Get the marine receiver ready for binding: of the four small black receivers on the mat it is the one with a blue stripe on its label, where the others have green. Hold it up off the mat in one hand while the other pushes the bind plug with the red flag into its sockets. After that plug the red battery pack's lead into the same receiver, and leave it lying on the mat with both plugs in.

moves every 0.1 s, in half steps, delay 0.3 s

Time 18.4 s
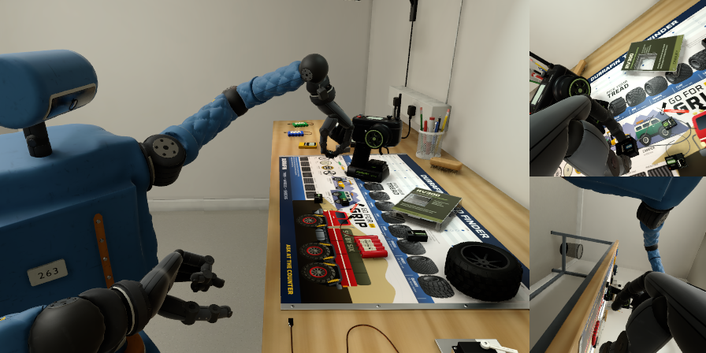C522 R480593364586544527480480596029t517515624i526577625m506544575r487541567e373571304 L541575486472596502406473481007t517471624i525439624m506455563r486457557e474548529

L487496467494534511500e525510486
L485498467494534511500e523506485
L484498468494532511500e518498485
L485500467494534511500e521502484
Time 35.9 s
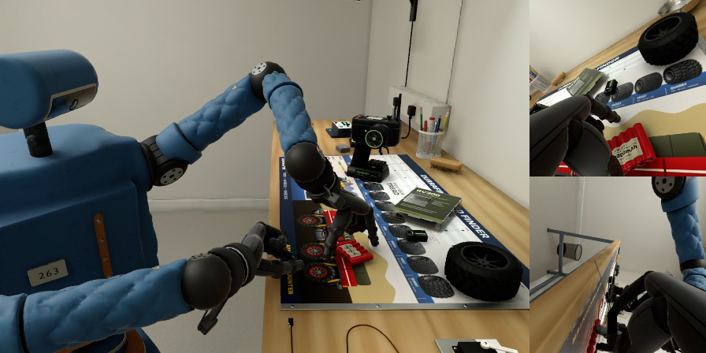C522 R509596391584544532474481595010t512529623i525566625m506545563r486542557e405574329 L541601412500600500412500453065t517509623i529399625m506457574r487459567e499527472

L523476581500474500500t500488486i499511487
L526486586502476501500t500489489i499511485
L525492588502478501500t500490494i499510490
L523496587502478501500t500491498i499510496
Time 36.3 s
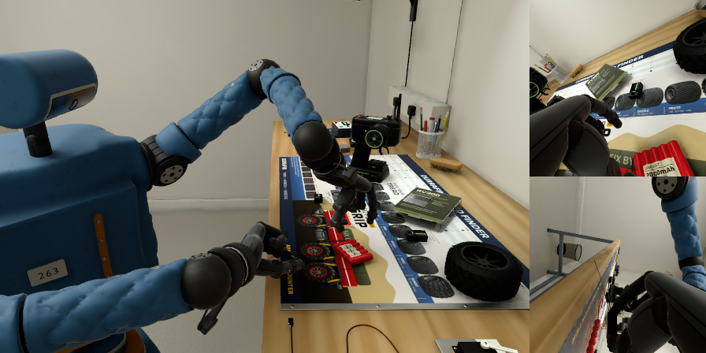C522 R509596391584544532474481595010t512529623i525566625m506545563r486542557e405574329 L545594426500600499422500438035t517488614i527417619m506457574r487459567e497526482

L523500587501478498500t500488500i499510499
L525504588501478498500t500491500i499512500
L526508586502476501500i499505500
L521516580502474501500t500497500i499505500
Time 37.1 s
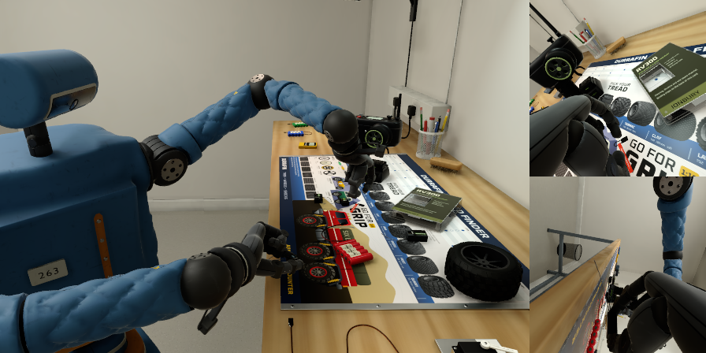C522 R509596391584544532474481595010t512529623i525566625m506545563r486542557e405574329 L556597461499600500446499416006t517470608i525437609m506457574r487459567e495537501

Lt500496500
L496496500t501496498i500505497m500500499r500499499
Lt500499500i500500499m500500501r500499500
Li500499500
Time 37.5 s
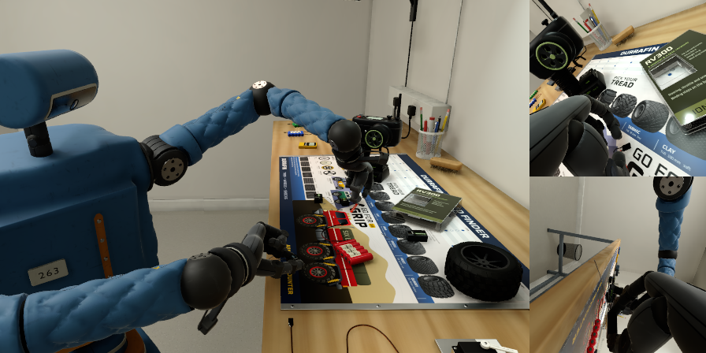C522 R509596391584544532474481595010t512529623i525566625m506545563r486542557e405574329 L558603466500600500451499413006t517470608i525438609m506457574r487460567e496542504

hold
hold
hold
hold
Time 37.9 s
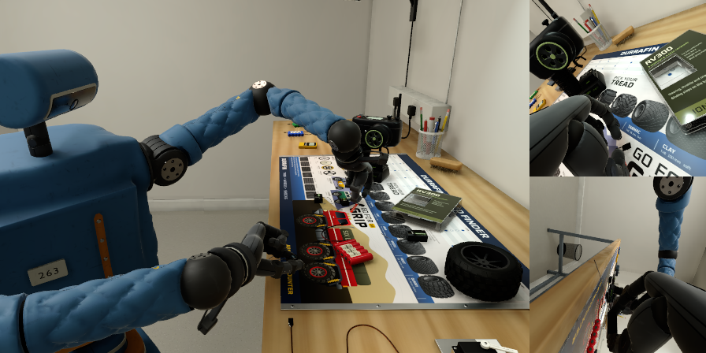C522 R509596391584544532474481595010t512529623i525566625m506545563r486542557e405574329 L558603466500600500451500413005t518469608i525439609m506457575r487459567e496542504

L497496501500498500500
hold
hold
L496496500
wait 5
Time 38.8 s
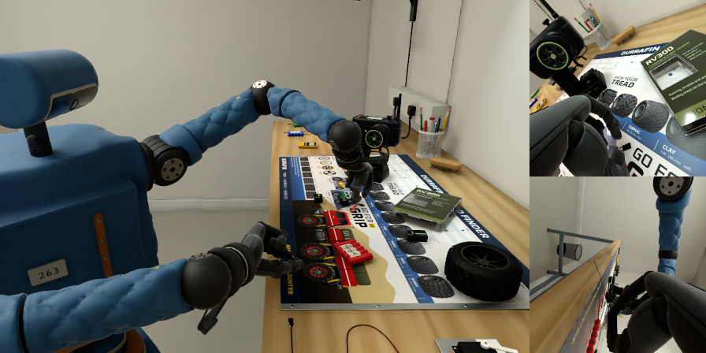C522 R509596391584544532474481595010t512529623i525566625m506545563r486542557e405574329 L558603466500600500452500412005t518469608i525439609m506457575r487459567e496541504

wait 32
L497508508
L497518514503498499500
L498518512
L498512506500498500500
L497508501
L496506500
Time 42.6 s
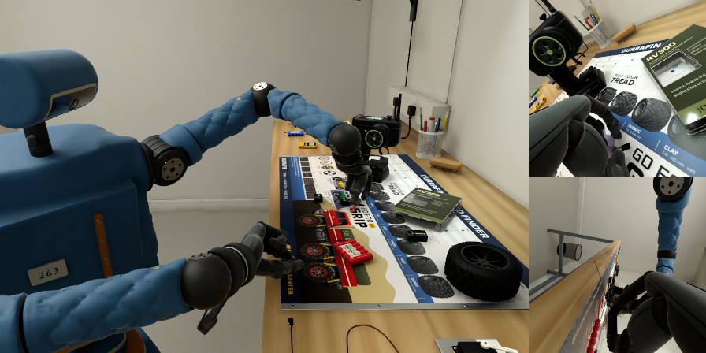C522 R509596391584544532474481595010t512529623i525566625m506545563r486542557e405574329 L558606468500600501453501412005t518469608i525439609m506457575r487459567e496543505

L496502500
hold
hold
hold
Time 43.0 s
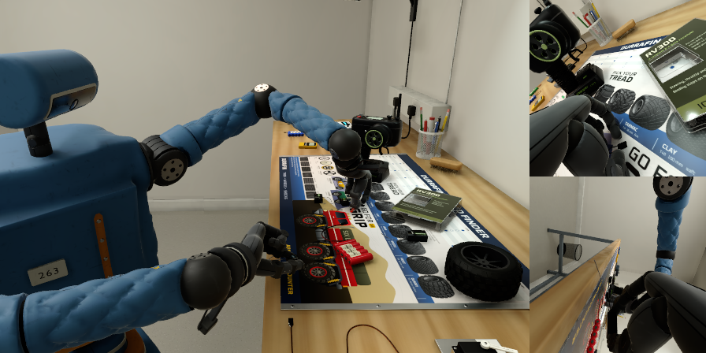C522 R509596391584544532474481595010t512529623i525566625m506545563r486542557e405574329 L558608468500600500453500412004t518468607i525439609m506457575r487459567e496544505

hold
hold
Lt499501500
hold
hold
Lt499501501
hold
Li500500501
hold
hold
hold
Lt500501501
hold
hold
Li500499500
hold
hold
hold
hold
Lt500502501
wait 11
Li500500501
hold
hold
hold
hold
hold
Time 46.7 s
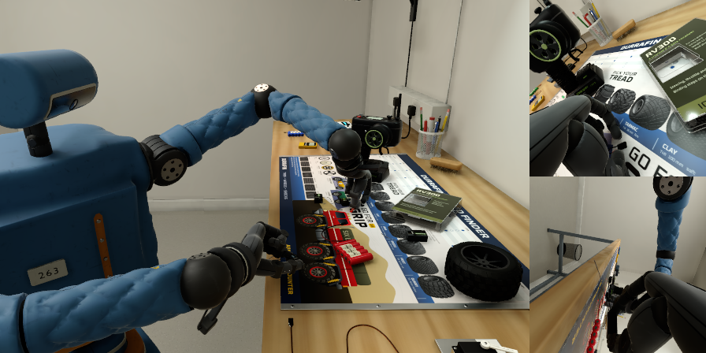C522 R509596391584544532474481595010t512529623i525566625m506545563r486542557e405574329 L558608468500600501453500412005t517469608i525439609m506457575r487459567e496544505

hold
hold
Li500499500
hold
hold
hold
hold
Li500501500
hold
hold
hold
Lt500501502i500499500
hold
hold
hold
R497498501
Lt500502501
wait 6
Lt500501500
hold
hold
hold
hold
hold
Lt500497500i500504500
Lt500496500i500505500
hold
Lt500497500i500505500
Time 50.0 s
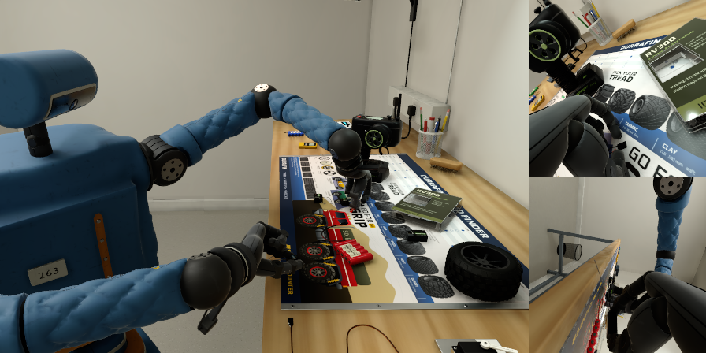C522 R509597391584544532474481595010t512529623i525566625m506545563r486542557e405574329 L558608468500600500453500412005t517469607i525438609m506457575r487459567e496544505

Lt500498500i500505500
Lt500498500i500505500
Lt500497500i500499500
Lt500499499i500501499m500500499
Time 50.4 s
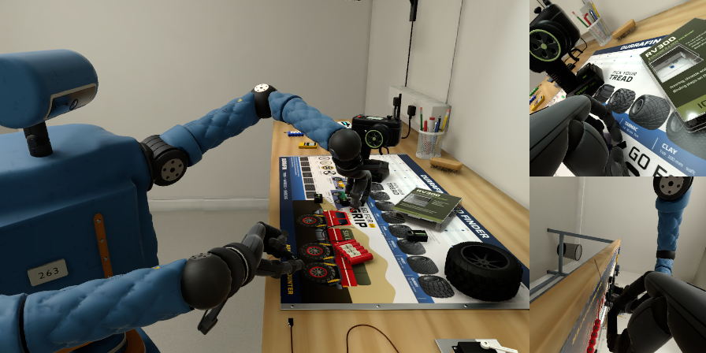C522 R509597391584544532474481595010t512529623i525566625m506545563r486542557e405574329 L558608468500600500453500412000t517465607i525444609m506457575r487459567e496544505

Lt501497498i500504497m500500497r500500497
Lt501497498i500506497
Lm500500497r500500497
Lm500500497r500500497
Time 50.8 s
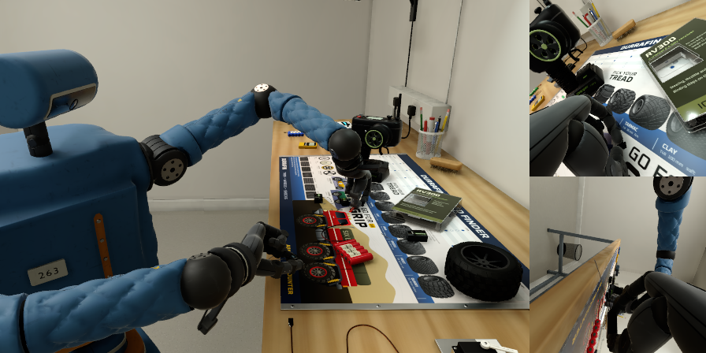C522 R509597391584544532474481595010t512529623i525566625m506545563r486542557e405574329 L558608468500600500453500412000t517464607i525445609m506457575r487459567e496544505

Lt500496498m500500497r500500497
Lm500500497r500500497
hold
Lm500500497r500500497
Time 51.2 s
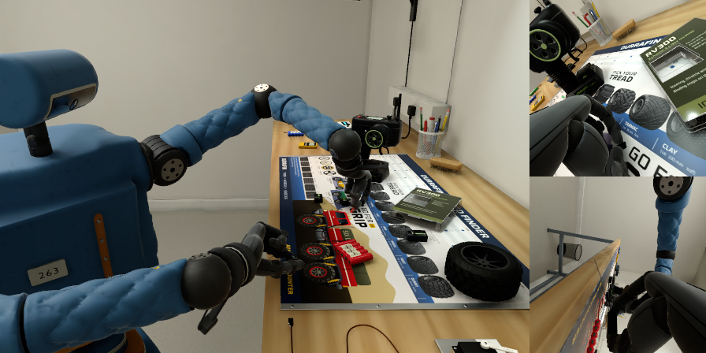C522 R509597391584544532474481595010t512529623i525566625m506545563r486542557e405574329 L558608468500600501453500412000t518464607i525446608m506456571r487459563e496544505

hold
L496496500m500500497r500499497
L496488500
L497480501
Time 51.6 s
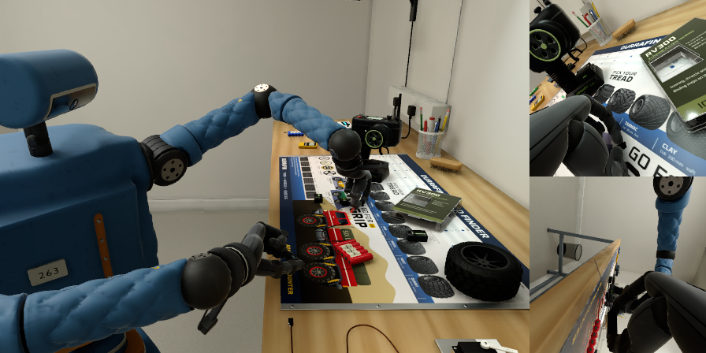C522 R509597391584544532474481595010t512529623i525566625m506545563r486542557e405574329 L558608468500600500453500412000t518464607i525446608m506456567r487459559e496544505

L497476501t501495498m500499498r500499499
L497478501
L497478501
L497480501
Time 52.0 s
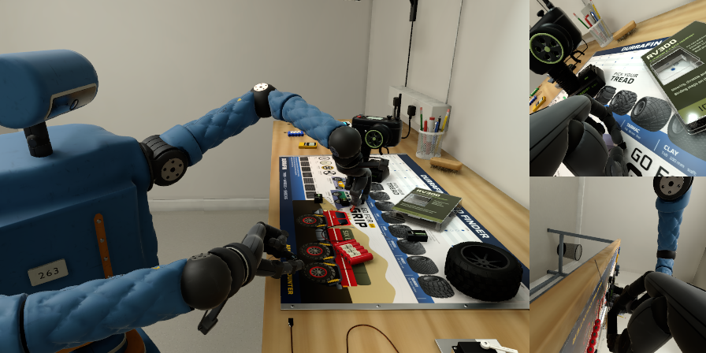C522 R509597391584544532474481595010t512529623i525566625m506545563r486542557e405574329 L558606468500600500453500412000t518465607i525446608m506456565r487458557e496543505

hold
L496494500
hold
hold
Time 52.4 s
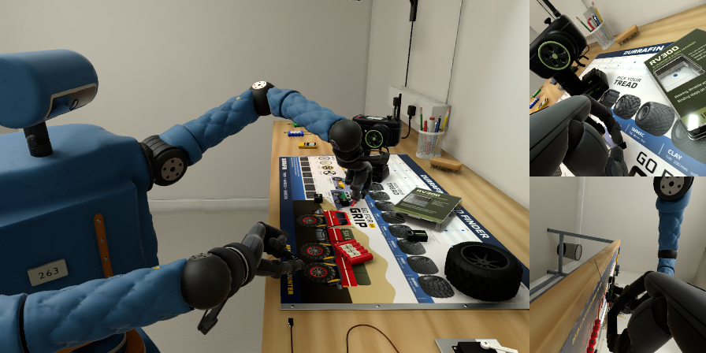C522 R509596391584544532474481595010t512529623i525566625m506545563r486542557e405574329 L558603468500600500453500412000t518465607i525446609m506455563r486457556e495542505

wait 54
R496488500493500489500 L488474491493498508500t500495498
R497482501485498477500 L480454480486496516500
R497480501480496473500 L471452468480494520500
R497484501478496473500 L464462459476494523500
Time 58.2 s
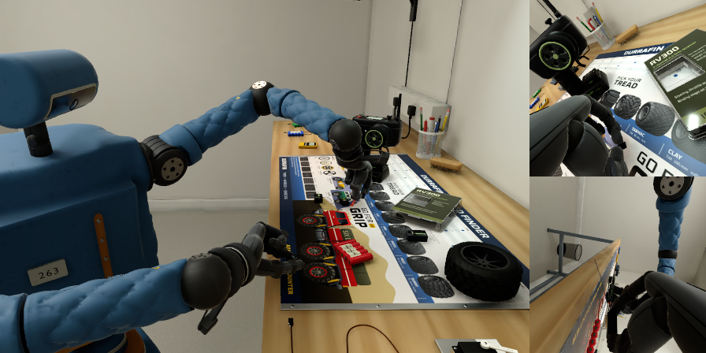C522 R509597391584544532474481595010t512529623i525566625m506545563r486542557e405574329 L558603468500600500453500412000t518465607i525446609m506455563r486457556e495542505

R497484501481496472500 L457468450478494524500e503476475
R500484500481496472500 L451468443478494524500e501466468
R500484500480496473500 L447470436476494523500e503472469
R500484500479498471500 L444472432476494523500
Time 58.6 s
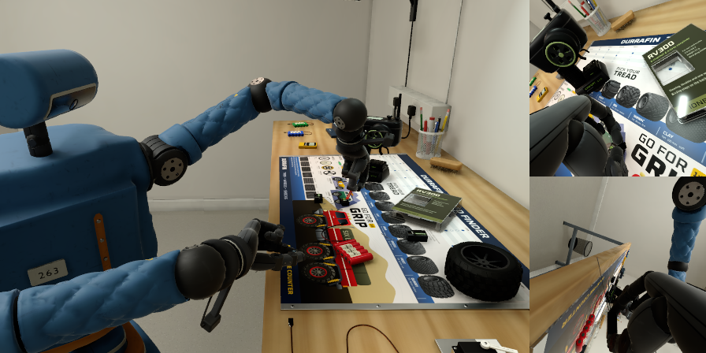C522 R510593392590532529470499595010t512529623i525566625m506545563r486542557e404573327 L553594461486598486458481411000t517465607i525446608m506455563r486457556e495539503

R499484502479496471500 L444474432478494524500
R502486501480496473500 L443476430478494524500
R502486501480496473500 L443478428479494522500
R502486501481496472500 L442480427479494522500
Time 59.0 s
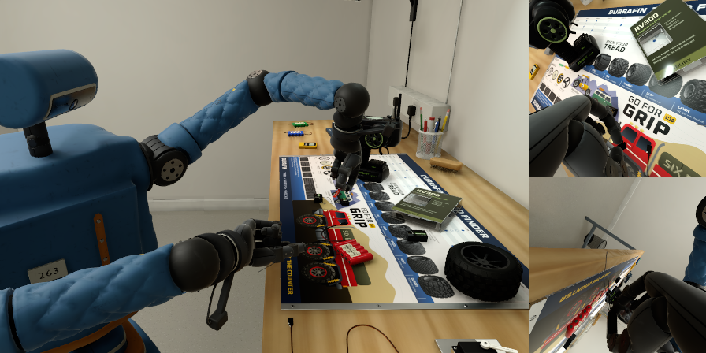C522 R511590391595517527469520593010t512529623i525566625m506545563r486542557e403572326 L541588446470590470467460414000t517465607i525446608m506455563r486457556e495533499

R502484501481498472500 L441482429479494522500
R502486501481498472500 L443484428477494521500
R500486500479496471500 L444484426476494523500e516512480
R501488498480496473500 L446486427476494525500
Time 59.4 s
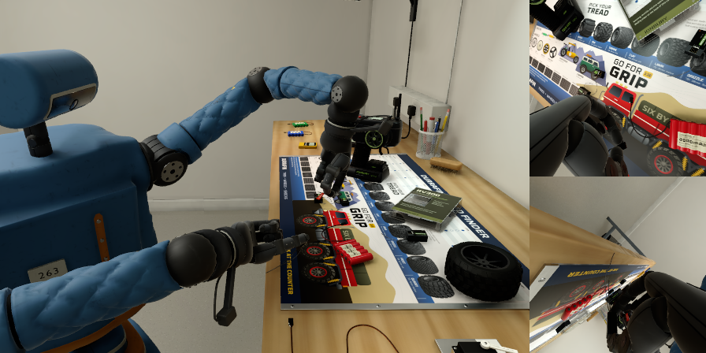C522 R512587392596501529473540587010t512529623i525566625m506545563r486542557e403573326 L529583430457578455479443421000t517465607i525446608m506455563r486457556e496531494

R503490499480498473500 L451490431476494525500
R502490501481498472500 L453492436476494523500
R500490500481496472500 L459496442476494523500
R501490498481496476500 L470498448479492522500
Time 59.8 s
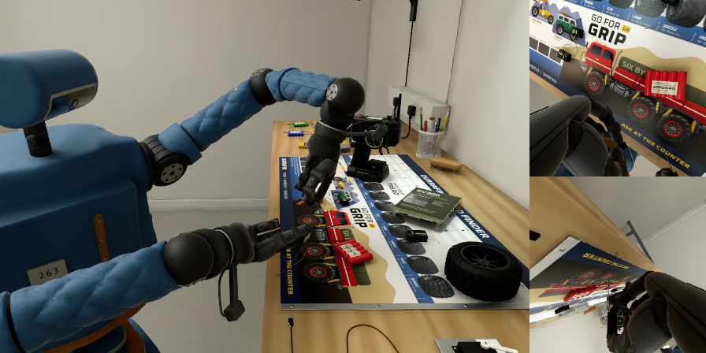C522 R513584392593486533481558579010t512529623i525566625m506545563r486542557e403575325 L517580413447561441494428431000t517465607i525446608m506455563r486457556e498532490

R498494499488498485500 L480502456486494514500
R497496501 L488502464
L491500478
hold
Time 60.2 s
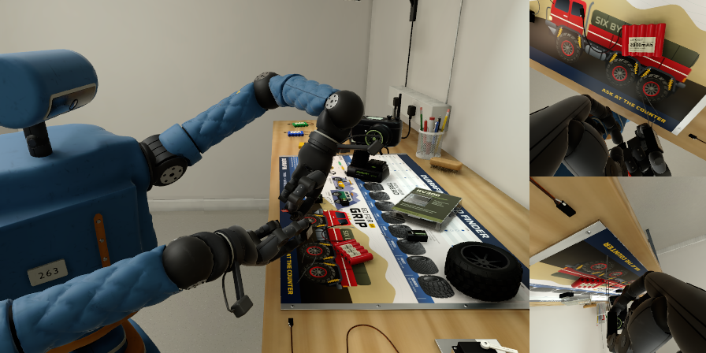C522 R514582392588472538493572569010t512529623i525566625m506545563r486542557e403577326 L508579399441541430511418443000t517465607i525446608m506455563r486457556e500534487

hold
hold
hold
R497496501
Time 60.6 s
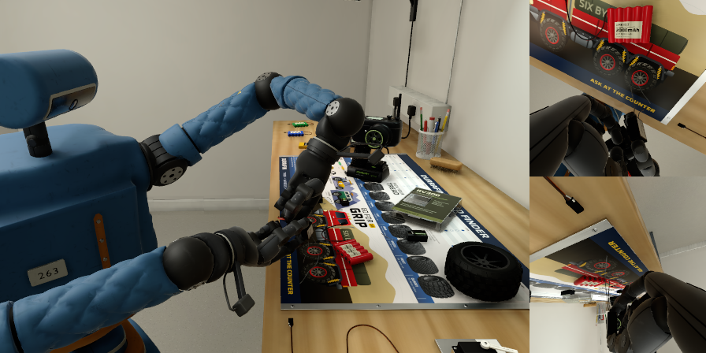C522 R514582392588471539494573568010t512529623i525566625m506545563r486542557e403578326 L507579394441538429513417445000t517465607i525446608m506455563r486457556e501534484

hold
hold
hold
hold
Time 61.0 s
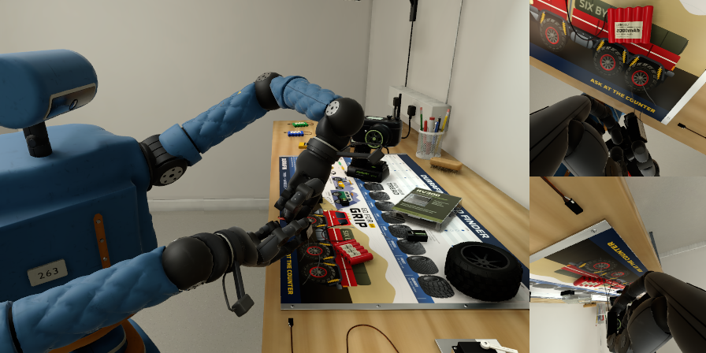C522 R513582392588471539494573568010t512529623i525566625m506545563r486542557e403578326 L507579394441538429513417445000t517465607i525446608m506455563r486457556e501534484

hold
hold
hold
hold
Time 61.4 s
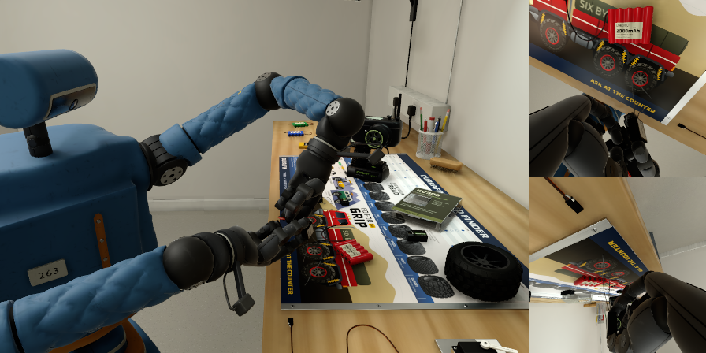C522 R514582392588471539494573568010t512529623i525566625m506545563r486542557e403578326 L507579394441538429513417446000t517465607i525446608m506455563r486457556e501534484

hold
hold
L504500501496510494500
L510502502493516489500
L509502499492514488500
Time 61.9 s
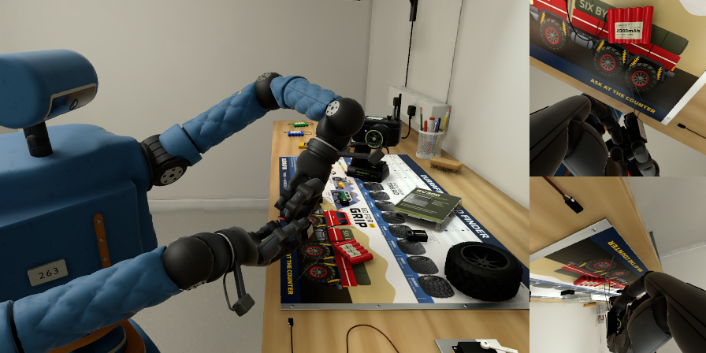C522 R514582392588471539494573568010t512529623i525566625m506545563r486542557e403578326 L507579394441538429513417445000t517465607i525446608m506455563r486457556e501534484

L504500495493508491500
L501498498496504494500
hold
L497496501
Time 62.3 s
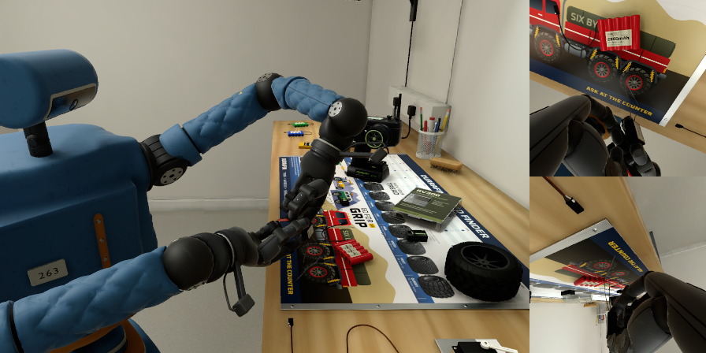C522 R514582391588471539494573568010t512529623i525566625m506545563r486542557e403578326 L509580394437538432503414448000t517465607i525446608m506455563r486457556e502534483

hold
hold
L498498499498498499500
L499498497498496499500
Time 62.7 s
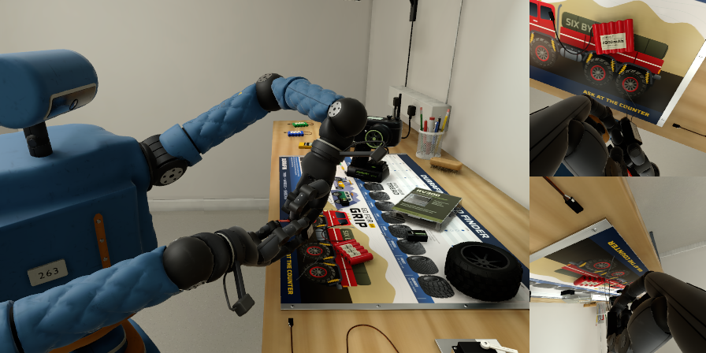C522 R514582392588471539494573568010t512529623i525566625m506545563r486542557e403578326 L509580394437539433500413450000t517465607i525446608m506455563r486457556e502534483

L499496497
L499496497
hold
L498498499
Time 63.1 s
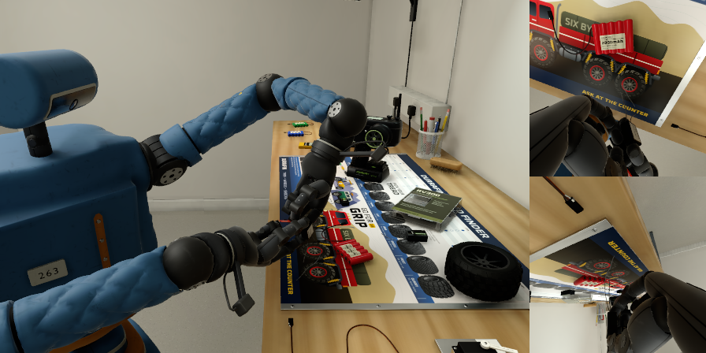C522 R514582392588471539494573568010t512529623i525566625m506545563r486542557e403578326 L509580394438538431501413451000t517465607i525446608m506455563r486457556e502535484

hold
hold
L499496497
L501498498498498499500
